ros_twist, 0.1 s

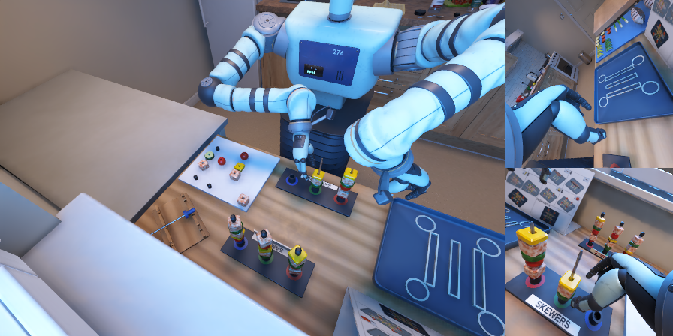R 424 90 93, -2 39 -92, 100 4 0, 27, tips 13 11 105, 12 66 106, 5 36 59. L 497 296 200, -4 -2 -100, 54 -84 0, 27, tips 13 -12 105, 12 -66 105, 5 -36 62. Base. Camera 857 199 634, -52 -38 -77, -51 86 -8

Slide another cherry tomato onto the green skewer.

right_twist: {linear: {x: -0.006, y: -0.203, z: -0.016}, angular: {x: -0.20, y: 0.32, z: 0.68}}
right_gripper: {position: 0.030}
right_thumb: {thumb_x: 0.000, thumb_y: 0.000, thumb_z: 0.000}
right_index: {index_x: 0.000, index_y: 0.000, index_z: 0.000}
right_middle: {middle_x: 0.000, middle_y: 0.000, middle_z: 0.000}
left_twist: {linear: {x: 0.000, y: -0.004, z: 0.001}, angular: {x: 0.00, y: 0.00, z: 0.00}}
left_gripper: {position: 0.027}
left_thumb: {thumb_x: 0.000, thumb_y: 0.000, thumb_z: 0.000}
left_index: {index_x: 0.000, index_y: 0.000, index_z: 0.000}
left_middle: {middle_x: 0.000, middle_y: 0.000, middle_z: 0.000}
cmd_vel: {linear: {x: 0.000, y: 0.000}, angular: {z: 0.00}}
